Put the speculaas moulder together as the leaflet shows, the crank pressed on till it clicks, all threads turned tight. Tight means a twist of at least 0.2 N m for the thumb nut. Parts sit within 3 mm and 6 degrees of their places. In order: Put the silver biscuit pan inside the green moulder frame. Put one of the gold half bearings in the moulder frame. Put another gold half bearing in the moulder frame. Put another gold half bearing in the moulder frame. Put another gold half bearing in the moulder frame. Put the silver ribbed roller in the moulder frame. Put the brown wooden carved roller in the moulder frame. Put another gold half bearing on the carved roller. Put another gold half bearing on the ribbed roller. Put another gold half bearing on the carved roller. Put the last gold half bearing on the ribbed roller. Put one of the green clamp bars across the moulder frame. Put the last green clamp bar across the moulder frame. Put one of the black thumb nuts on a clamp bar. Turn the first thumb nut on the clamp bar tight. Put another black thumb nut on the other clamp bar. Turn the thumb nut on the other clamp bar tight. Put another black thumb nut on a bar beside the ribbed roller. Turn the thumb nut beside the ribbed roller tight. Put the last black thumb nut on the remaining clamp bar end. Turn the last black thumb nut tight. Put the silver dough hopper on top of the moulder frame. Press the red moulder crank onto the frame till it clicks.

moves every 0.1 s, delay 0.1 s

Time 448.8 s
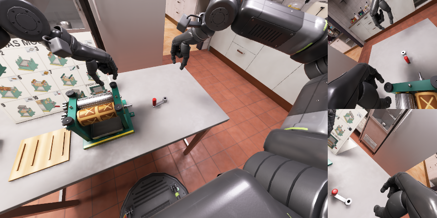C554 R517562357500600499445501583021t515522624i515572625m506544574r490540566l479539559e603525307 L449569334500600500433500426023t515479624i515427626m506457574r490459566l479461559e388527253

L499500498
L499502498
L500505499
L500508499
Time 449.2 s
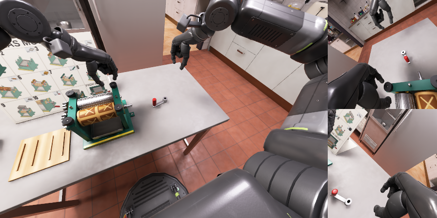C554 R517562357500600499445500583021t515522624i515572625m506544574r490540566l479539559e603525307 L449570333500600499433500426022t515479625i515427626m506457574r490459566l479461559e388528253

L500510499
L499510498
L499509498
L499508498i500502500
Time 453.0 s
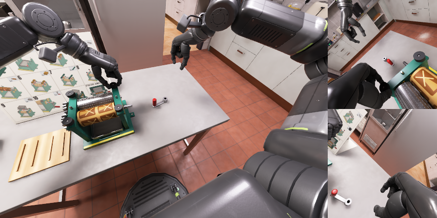C554 R517562357500600499445501583021t515522624i515572625m506544574r490540566l479539559e604525307 L451576335500600499403499475007t525466623i515434624m507455563r490457556l478458551e395539262

L499498499500499500500
L499499501t495460477
hold
hold
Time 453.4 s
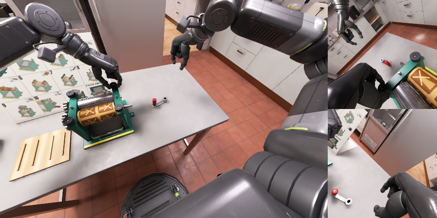C554 R517562357500600499445500583021t515522624i515572625m506544574r490540566l479539559e603525308 L451577335499600499403499478006t521465623i516434624m507455563r490457556l478458551e395539264

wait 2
L500499499500500500500
hold
Lt495460477i507542476
hold
Lt498462479i507541478
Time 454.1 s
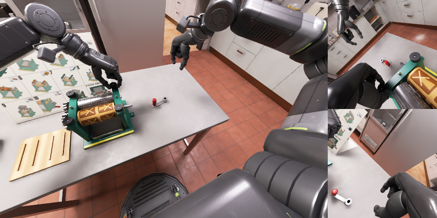C554 R517562357500600499445501583021t515522624i515572625m506544574r490540566l479539559e603525308 L451577334499600498403499478006t520465623i516434624m507455563r490457556l478458551e395539264

R500498499 Lt497480492i502521492
Lt504501500i499496501
Lt504501500i499495501
L498499504t503501500i499495501
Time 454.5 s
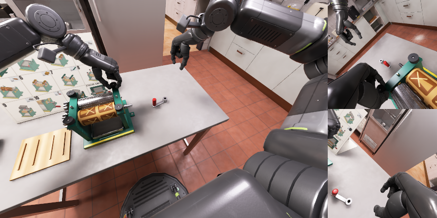C554 R517562357500600500445500583021t515522624i515572625m506544574r490540566l479539559e603525308 L452577334499600498402499478006t516467623i517437623m507455563r490457556l478458551e395539264

Lt501501500i499497500
Lt499502500i499497500
Lt496509500i499494500m500501505r500501504l501502502
Lt495511501i500494501m500501506l501502506
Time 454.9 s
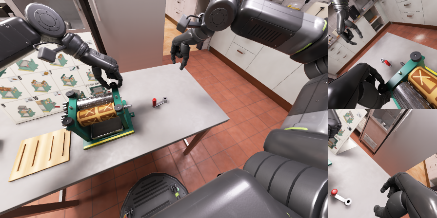C554 R517562357500600499445501583021t515522624i515572625m506544574r490540566l479539559e603525307 L451577334499600498403499478012t521469623i516431624m507455563r490457556l478458551e395539264

Lt496508501i500497501m500500506r500503504l500501504
Lt498503501i500501501m500500506r500501505l500501503
Lt499500500i500503500m500500505r500501505l500500502
Lm500500504r500499503
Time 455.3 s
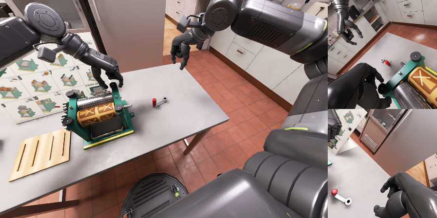C554 R517562357500600499445500583021t515522624i515572625m506544574r490540566l479539559e603525307 L451577334499600498403499478024t516479624i515426625m507456570r490460562l478460556e395539264

Lr500500502l500500502
hold
Lt499504501i500495501m499500505r500501503
Lt499515502i501484502m499496523r500503513l501503506
Lt500525501i503475501m497472544r498486542l501499529
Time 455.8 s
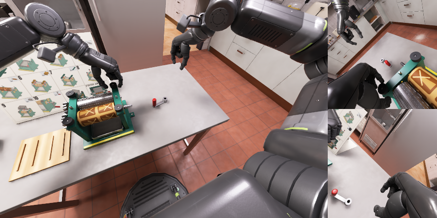C554 R517562357500600499445501583021t515522624i515572625m506544574r490540566l479539559e603525307 L451577334499600498403499478023t515480624i515427625m506457575r490460566l478461559e395539264

Lt500527498i505475498m498449544r497450553l497473547
Lt501519497i505483497m498444525r497434538l493443539
Lm499459512r500456513l493442514
Lm500460506r501480499l496461494
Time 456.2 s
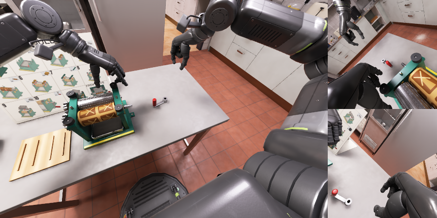C554 R517562357500600500445500583021t515522624i515572625m506544574r490540566l479539559e603525308 L451574335500600500403500477079t515509624i520398626m504433619r487417623l476435609e395538264

Lm501487499r500491498l500487495
Lm501495500l500493496
Ll500496498
L499493498
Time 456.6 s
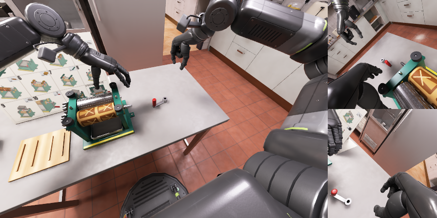C554 R517562357500600499445501583021t515522624i515572625m506544574r490540566l479539559e603525307 L451577334499600498403499478096t516512623i521395624m504392625r488395622l473399604e395539263

L499483500501500500500
L495474499501499500500
L485469492
L472473484500498500500
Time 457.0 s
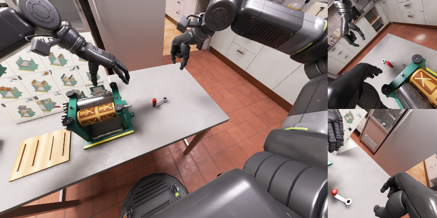C554 R517562357500600499445501583021t515522624i515572625m506544574r490540566l479539559e603525307 L451571334499600499403499477096t516512623i521395624m504393625r487394622l472396602e396537263

L459485477500497500500e475495473
L452498473500497500500e470500466
L451503472500497499500
L452503472500497500500
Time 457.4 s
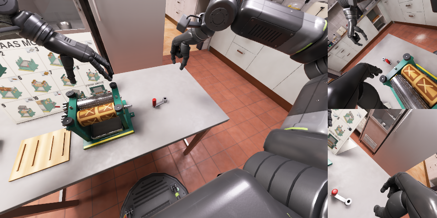C554 R517562357500600499445501583021t515522624i515572625m506544574r490540566l479539559e603525307 L436565327499600500403499474096t516512623i521395624m504393625r487394622l472396602e387535253

L452502473500497500500
L452502472500497500500e480505466
L451503472500497500500e482505465
L452503472500497500500e485504468
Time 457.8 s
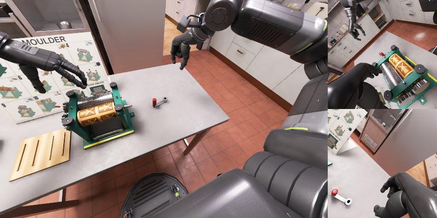C554 R517562357500600499445501583021t515522624i515572625m506544574r490540566l479539559e603525307 L417566316500600500405500470096t516512623i521395624m504393625r487394622l472396602e377538239

L451503472499497500500e487507468
L452502473500497500500e490505471
L451502473500497500500e491506473
L452502473500497500500e493503475
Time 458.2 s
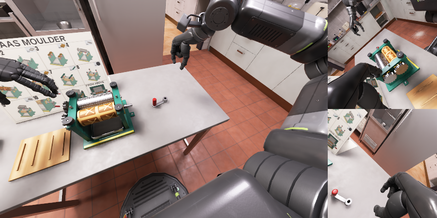C554 R517562357500600499445501583021t515522624i515572625m506544574r490540566l479539559e603525308 L397568305500600500406500465096t516512623i521395624m504393625r487394622l472396602e372540226

L452504472499496500500e494504478
L452501473500496501500e496502478
L451503472500497501500e497503482
L453502473500497500500e498502486
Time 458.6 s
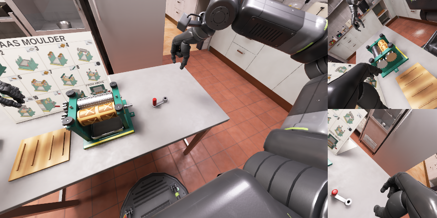C554 R517562357500600499445501583021t515522624i515572625m506544574r490540566l479539559e604525307 L378569294500600500408500461096t516512623i521395624m504393625r487394622l472396602e369541215

L452502473500497500500e499500488
L452503473500497500500
L453504473500497501500
L456510474500497501500
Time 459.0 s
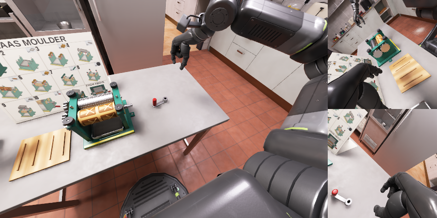C554 R517562357500600499445501583021t515522624i515572625m506544574r490540566l479539559e604525308 L358570283501600501410501457096t516512623i521395624m504393625r487394622l472396602e369542211

L462520478499497501500
L472531484499498500500
L484537491
L493536495500499501500
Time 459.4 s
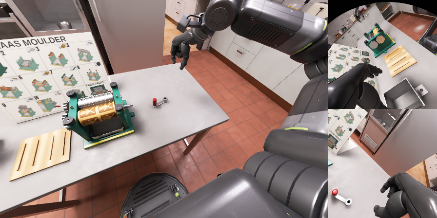C554 R517562357500600500445500583021t515522624i515572625m506544574r490540566l479539559e604525308 L342578274501600501411501453096t516512623i521395624m504393625r487394622l472396602e368545211

L499529497
L501519499
L502508500
L501501500
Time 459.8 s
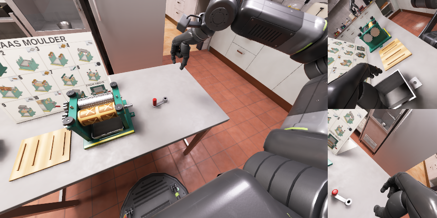C554 R517562357500600499445501583021t515522624i515572625m506544574r490540566l479539559e604525308 L340591273500600501412500453096t516512623i521395624m504393625r487394622l472396602e368549209

hold
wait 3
L502498500
L503498501
hold
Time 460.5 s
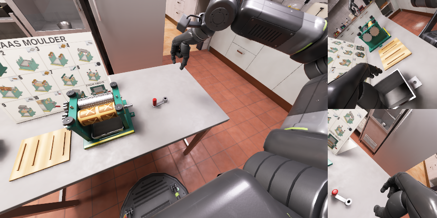C554 R517562357500600499445501583021t515522624i515572625m506544574r490540566l479539559e604525308 L341592273500600501412500453096t516512623i521395624m504393625r487394622l472396602e368550209

hold
hold
hold
hold
hold
L501498499
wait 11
L501505500t500499501i500501500m500502500r500501500l500501501e500498501
L501512500500501500500i499500500
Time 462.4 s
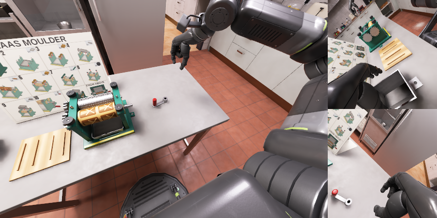C554 R517562357500600499445501583021t515522624i515572625m506544574r490540566l479539559e604525308 L341592273500600501412500453096t516512623i521395625m504393625r487394622l472396602e368549209

L501516500i500499500m500501500
L501517499499501500500l500499499
L501514499
L501511499
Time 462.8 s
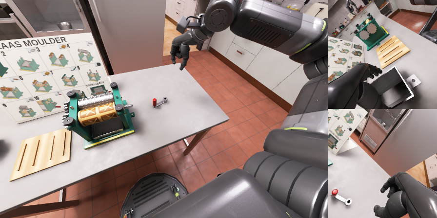C554 R517562357500600499445501583021t515522624i515572625m506544574r490540566l479539559e604525308 L341599274500600500411500454096t516511623i521395625m504395625r487395622l473398604e368551209

L501506499
hold
hold
Lt499494501i500505501m500502500r500503500l499504502
Lt499492501i500508501m500505500r500505500l499505503
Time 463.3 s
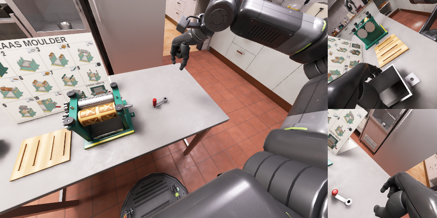C554 R517562357500600499445501583021t515522624i515572625m506544574r490540566l479539559e603525308 L341601273500600500411500454096t516511623i521395625m504395625r487395622l473400604e368552210

Lr500505500l500505503
Lt500495500i500499500m500505500r500505500l500505502
Lt500501500i500498500m500505500r500505500
Lm500505500r500505500l500505501
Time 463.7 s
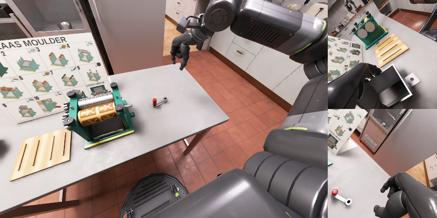C554 R517562357500600499445501583021t515522624i515572625m506544574r490540566l479539559e604525308 L341602273500600500411500454089t515503624i521399625m504401625r487402622l473408608e368552209

Lm500505500r500505500l500505501
Lm500505500r500500501l500503500
Lm500505500r500499500l499500499
Lt500493501i500503501m500501500r500501500l499491497
Lt500478502i499511502m500504500l499490497
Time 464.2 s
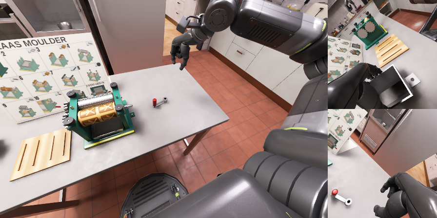C554 R517562357500600499445501583021t515522624i515572625m506544574r490540566l479539559e603525308 L341601273500600500411500454089t515507624i521399625m504406625r487404622l474417611e368552209

Lt501464500i499518502m500508499r500504500
Lt501462499i499519502m500511499r500506500l499497499
Lt501463498i500520501m500513499r500507501l499498499
hold
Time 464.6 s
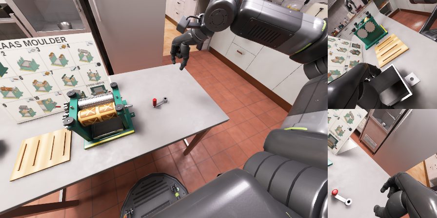C554 R517562357500600499445501583021t515522624i515572625m506544574r490540566l479539559e604525308 L341602273500600500411500454082t515501625i521403626m504406625r487405621l473409608e368552209

Lt501463498m500513499r501507501
Lr501506500
hold
L501492500500499500500
L501481500
L503466500500498500500
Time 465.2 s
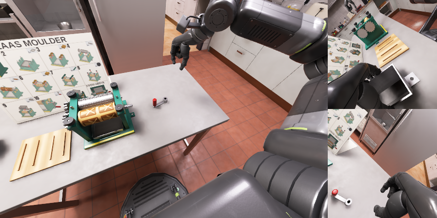C554 R517562357500600499445501583021t515522624i515572625m506544574r490540566l479539559e604525308 L341601273500600500411500453081t516501625i521404626m504406625r487405622l473410609e368552209

L506454501500497500500
L513449504500494500500
L522450508500489500500t499463498i500518502r500507500e500485486
L533456512500484500500e500488479
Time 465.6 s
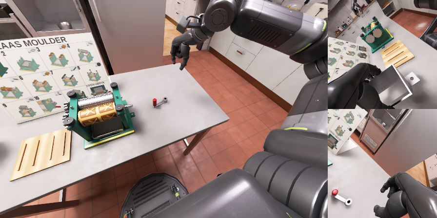C554 R517562357500600499445501583021t515522624i515572625m506544574r490540566l479539559e604525308 L343585274500600500414500449081t516501625i521404626m504406625r487405622l473410609e368548208

L542466515500480500500e500493476
L548475517500479500500e501497477
L552481519501478499500
L553482520501479499500
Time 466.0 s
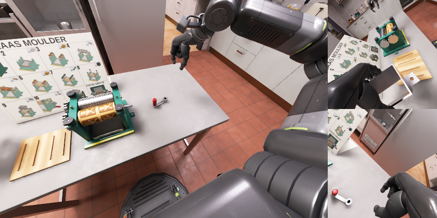C554 R517562357500600499445501583021t515522624i515572625m506544574r490540566l479539559e604525308 L358571280500600499429499429081t516501625i521403626m504406625r487405621l473410609e368544199

L553483520501479499500
L552483520500479500500
L553484520500479500500t498464498i500519502m501513499
L554483520501479500500e500487515
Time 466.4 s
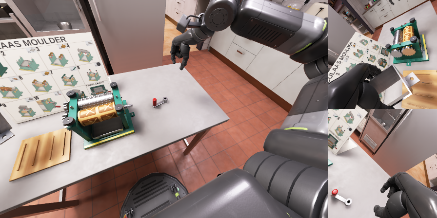C554 R517562357500600499445501583021t515522624i515572625m506544574r490540566l479539559e603525308 L378565289500600500453500412081t516501625i521403626m504406625r487405621l473410609e368543197

L553483520501479499500e501483520
L552483520500478499500
L552483520500478499500
L552484519500479500500
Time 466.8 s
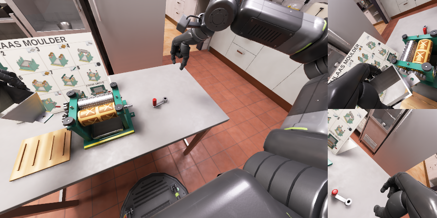C554 R517562357500600500445501583021t515522624i515572625m506544574r490540566l479539559e603525308 L399559297500600500481500402081t515501625i521403626m504406625r487405621l473410609e369537205

L553483519501479500500e513470543
L552483519501479500500
L552483519501479499500
L550488519500479499500
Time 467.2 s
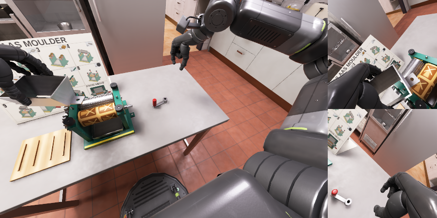C554 R517563357500600499445501583021t515522624i515572625m506544574r490540566l479539559e603525308 L420553306499600500510500400081t514501625i521403626m504406625r487405621l473410609e373526222

L546495518500478500500e534470547
L536506513500483500500
L523519507
L510526502
